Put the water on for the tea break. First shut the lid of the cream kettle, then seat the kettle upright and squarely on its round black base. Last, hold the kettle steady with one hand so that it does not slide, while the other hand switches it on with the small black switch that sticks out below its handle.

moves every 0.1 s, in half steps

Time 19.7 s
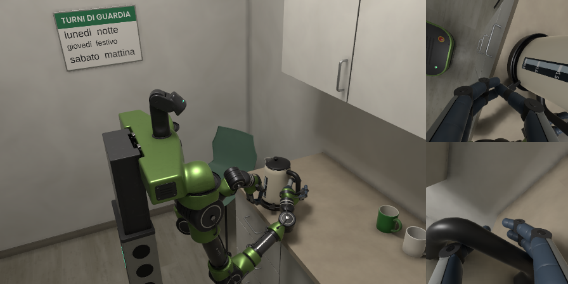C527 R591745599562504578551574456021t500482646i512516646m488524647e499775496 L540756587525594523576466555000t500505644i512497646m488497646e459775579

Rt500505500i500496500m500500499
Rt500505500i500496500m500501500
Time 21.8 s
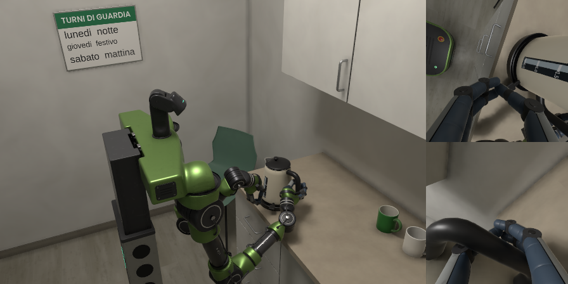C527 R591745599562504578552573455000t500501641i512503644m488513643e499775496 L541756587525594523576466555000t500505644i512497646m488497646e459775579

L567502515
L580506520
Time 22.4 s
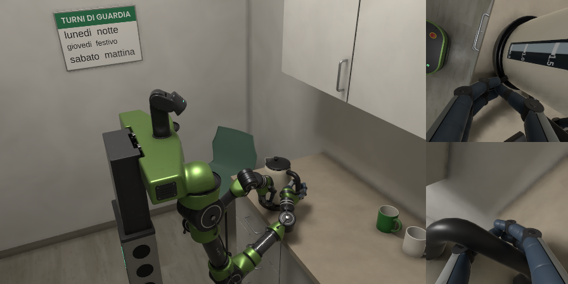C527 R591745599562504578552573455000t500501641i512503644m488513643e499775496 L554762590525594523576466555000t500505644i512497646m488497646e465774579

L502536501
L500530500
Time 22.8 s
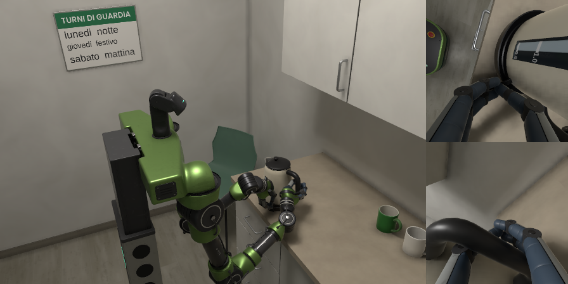C527 R591745599562504578552573455000t500501641i512503644m488513643e499775496 L554766590525594523576466555000t500505644i512497646m488497646e462775580

L498486499
Rt500513493 L496466500
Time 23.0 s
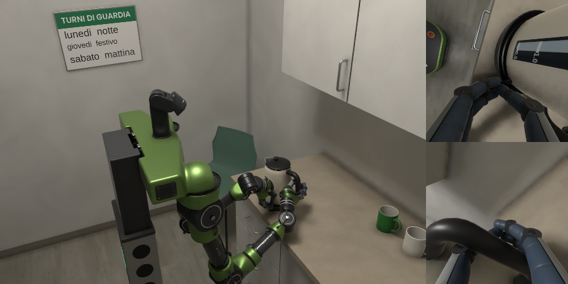C527 R591745599562504578552573455000t500501641i512503644m488512643e499775496 L554766590525594523576466555000t500505644i512497646m488497646e462775580

Rm500492498 L486448497
L474442493
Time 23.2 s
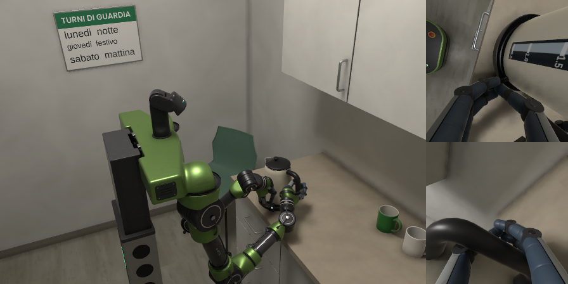C527 R591745599562504578552573455000t500501641i512503644m488512643e499775496 L554763590525594523576466555000t500505644i512497646m488497646e464774579

L449452486i500502499m500502499
L426466481
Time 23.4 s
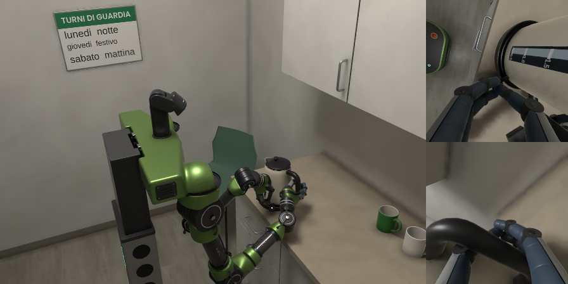C527 R591745599562504578552573455000t500501641i512503644m488512643e499775496 L550758589525594523576466555000t500505644i512497646m488497646e465774579

Rm500491497 L422480481
L432490484
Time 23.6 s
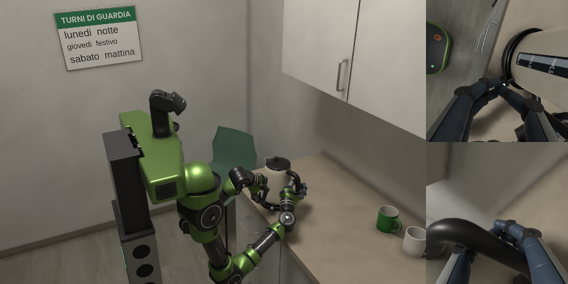C527 R591745599562504578552573455000t500501641i512503644m488512643e499775496 L544756588525594523576466555000t500505644i512497646m488497646e462775579

L456496490
L476498494
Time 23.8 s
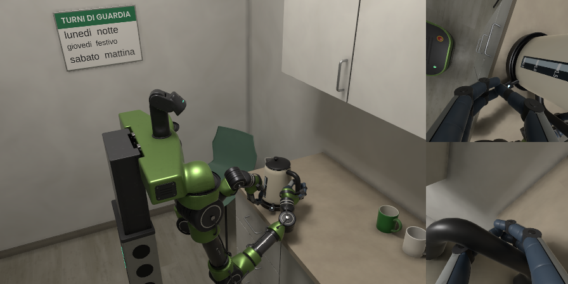C527 R591745599562504578552573455000t500501641i512503644m488512643e499775496 L540756587525594523576466555000t500505644i512497646m488497646e459775579

hold
hold
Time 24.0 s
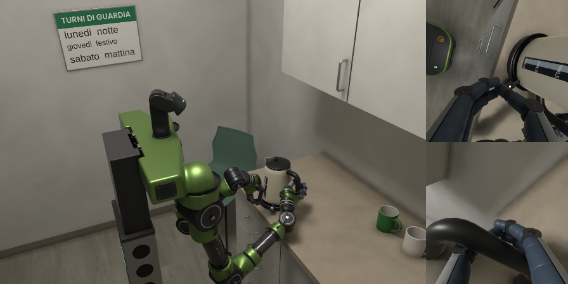C527 R591745599562504578552573455000t500501641i512503644m488512643e499775496 L540756587525594523576466555000t500505644i512497646m488497646e458775579

hold
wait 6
R498498499500500500500t500507497i500493497m500496499 L498488487t500501500i500499500m500499500
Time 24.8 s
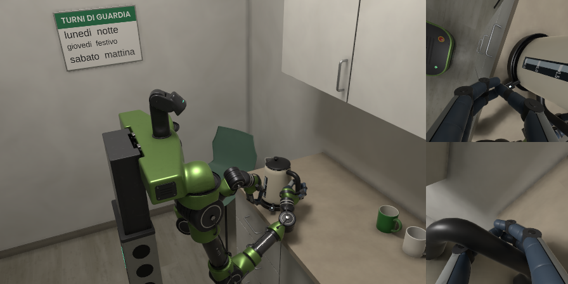C527 R591745599562504578552573455000t500501641i512503644m488512643e499775496 L540756587525594523576466555000t500505644i512497646m488497646e459775579

R499500497496500498500t500501500i500499500m500499500 L495476475t500512501i500488501m500488501
R499498497494500494500t500499500i500501500m500501500 L494464465t500523501i500479501m500479501
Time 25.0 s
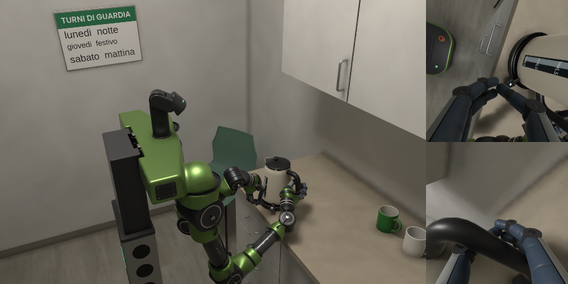C527 R591746599562504578553572454000t500500642i512505645m488513643e499775496 L540754585525594523576466555002t500510645i512492647m488492647e460775578

R499498497492500494500t500498499i500502499m500503500 L492458460t500523501i500475500m500475500
R499498497492500494500t500497499i500503499m500504500 L491454457t500517500i500481500m500481500
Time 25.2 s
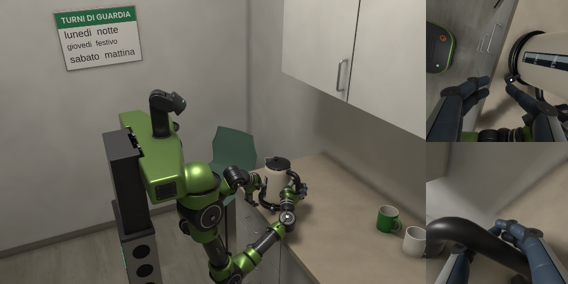C527 R591746599562505578554570453000t500499642i512505645m488514643e499774496 L539752582525594524576466555026t500523646i512480647m488480647e462774576

R501498498490498493500t500486501i500510500m500511501 L491454457t500509500
R501498498490498493500t500472503i500519502m500520503 L492456460
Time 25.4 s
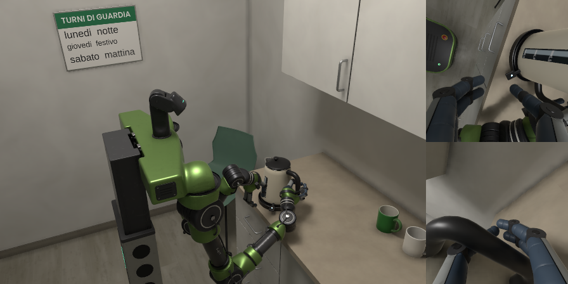C527 R592746598562506578555568451006t500491642i512510645m488520643e499774496 L539748578525594524576466555044t500531646i512470647m488470647e466773574

R501498498491498491500t500468503i500527502m500527503 L493462462
R499500497491498491500t500472502i500525502m500526503 L494472474
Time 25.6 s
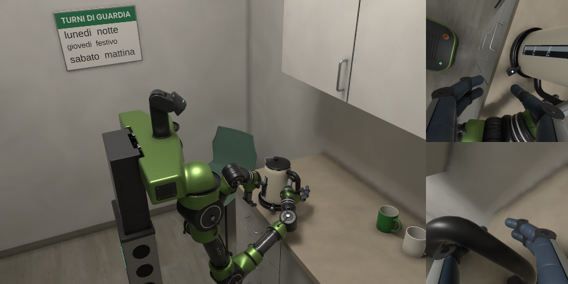C527 R592746598562506578557565450043t500471645i512526646m488536646e500774496 L538745575525594524576466555046t500532646i512469647m488469647e469772571

R499500497491498491500i500519501m500516501
R499498497491498491500i500511500m500505500
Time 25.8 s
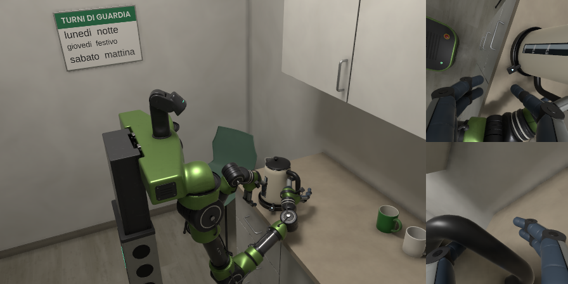C527 R592746598562506579559563449065t500460645i512538647m488546647e500774496 L538744574525594524576466555046t500532646i512469647m488469647e470771570

R498498499491500491500m500498499
R498498499491500491500m500495500
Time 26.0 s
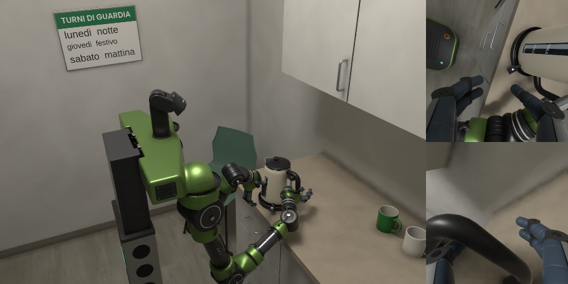C527 R592746598562506579561560448067t500459645i512541647m488545646e500774496 L538743574525594523576466555046t500532646i512469647m488469647e470771570

R498498499491500491500t500499500
R497498496491498491500
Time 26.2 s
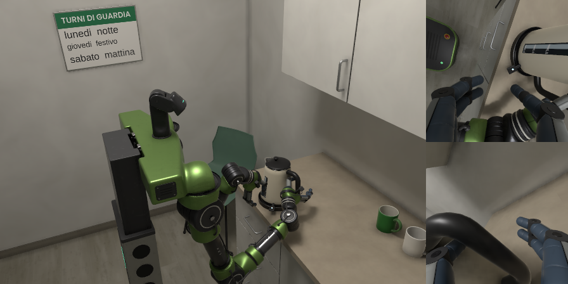C527 R592746598562507578562557446066t500458645i512541647m488542647e501774496 L538743574525594523576466555046t500532646i512469647m488469647e471771570

R495498493491498491500
R490498485492498489500m500499500
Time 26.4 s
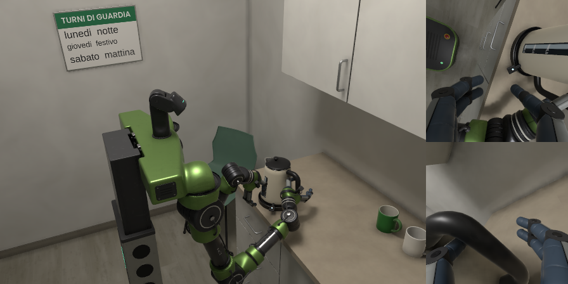C527 R592746598561507579563555446066t500458645i512541647m488542647e501774496 L538743574525594523576466555046t500532646i512469647m488469647e471771570

R484498480492500489500
R474496472
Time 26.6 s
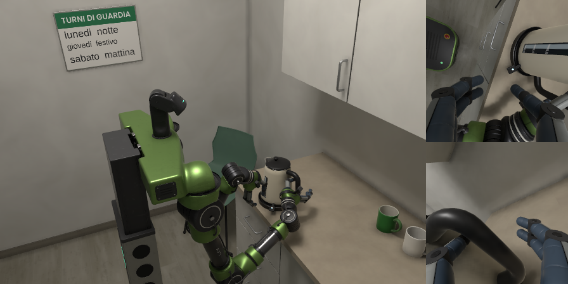C527 R591745596561507579565551444066t500458645i512541647m488541647e500774495 L538743574525594523576466555046t500532646i512469647m488469647e471771570

R468496467
R463494460
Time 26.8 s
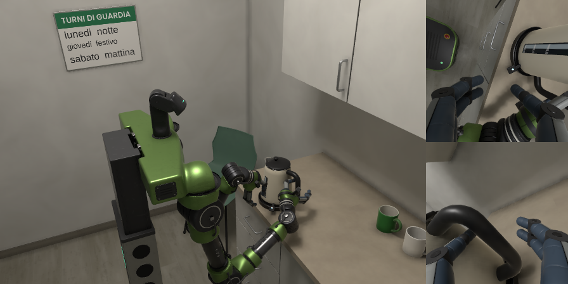C527 R588745593562507578566550444066t500458645i512541647m488541647e498775493 L538743574525594523576466555046t500532646i512469647m488469647e471771570

R457494454
R451492444
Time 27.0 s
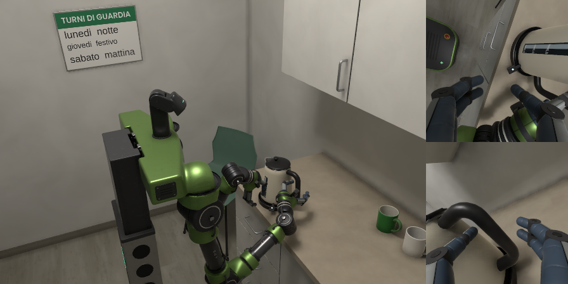C527 R586745591562507578566550444066t500458645i512541647m488541647e495776491 L538743574525594523576466555046t500532646i512469647m488469647e471771570

R445492437
R442492430
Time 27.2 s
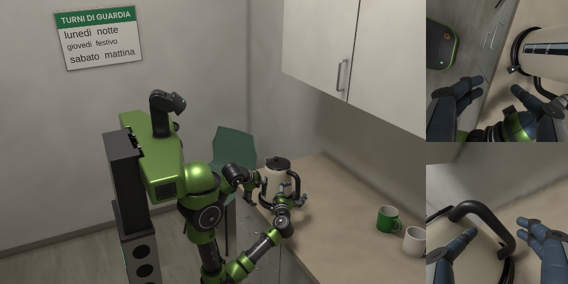C527 R581744585562507578566550444066t500458645i512541647m488541647e490777488 L538743574525594523576466555046t500532646i512469647m488469647e471771570

R439492427
R438492426
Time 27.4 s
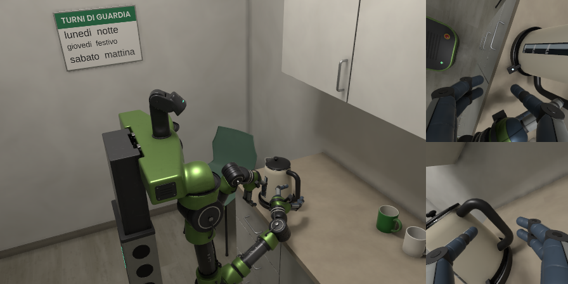C527 R577744579562507578566550444066t500458645i512541647m488541647e485777484 L538743574525594523576466555046t500532646i512469647m488469647e471771570

R439492424
R442492430
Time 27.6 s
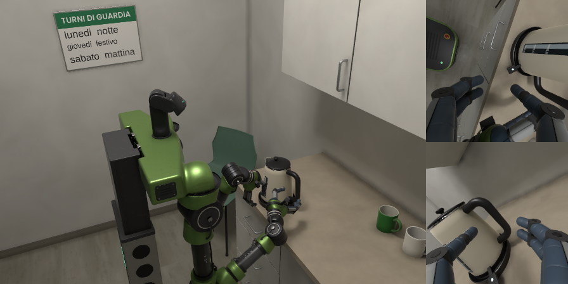C527 R573743575562507578566550444066t500458645i512541647m488541647e480777481 L538743574525594523576466555046t500532646i512469647m488469647e471771570

R449494439
R459494453
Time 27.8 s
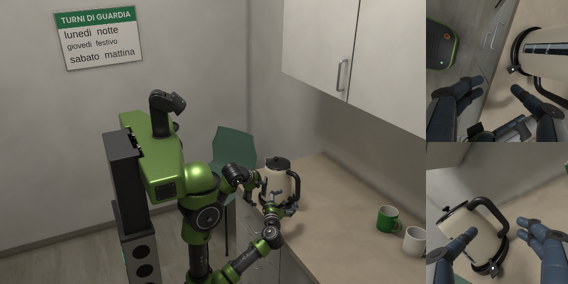C527 R568743568562507578566550444066t500458645i512541647m488541647e474777478 L538743574525594523576466555046t500532646i512469647m488469647e471771570

R471496466
R482498479
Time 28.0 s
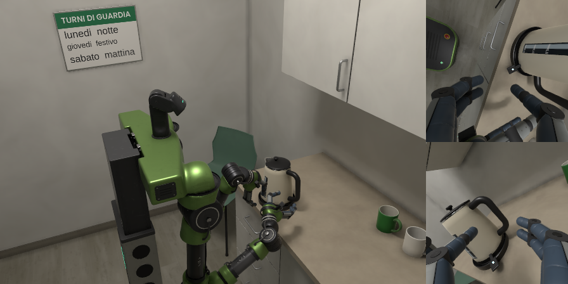C527 R567743566562507578566550444066t500458645i512541647m488541647e471777477 L538743574525594523576466555046t500532646i512469647m488469647e471771570

hold
hold
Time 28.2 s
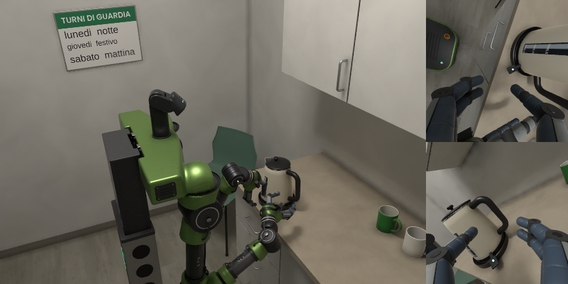C527 R566743565562507578566550444066t500458645i512541647m488541647e470777476 L538743574525594523576466555046t500532646i512469647m488469647e471771570

hold
R497498501
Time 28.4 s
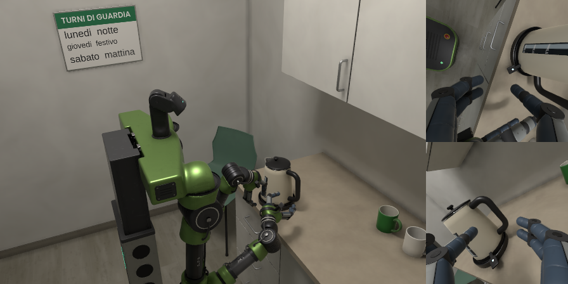C527 R566743565562507578566550444066t500458645i512541647m488541647e469777476 L538743574525594523576466555046t500532646i512469647m488469647e471771570

hold
hold
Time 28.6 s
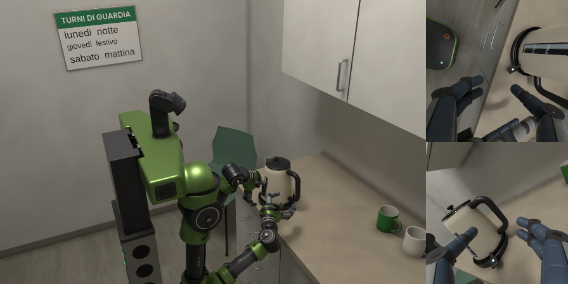C527 R566743565562507578566550444066t500458645i512541647m488541647e469777476 L538743574525594523576466555046t500532646i512469647m488469647e471771570

hold
hold
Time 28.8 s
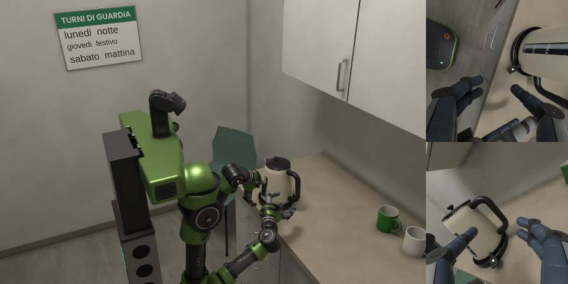C527 R566743565562507578566550444066t500458645i512541647m488541647e469777476 L538743574525594523576466555046t500532646i512469647m488469647e471771570

hold
hold
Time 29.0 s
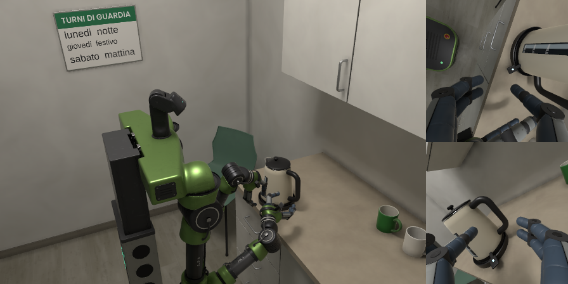C527 R566743565562507578566550444066t500458645i512541647m488541647e469777476 L538743574525594523576466555046t500532646i512469647m488469647e471771570

done
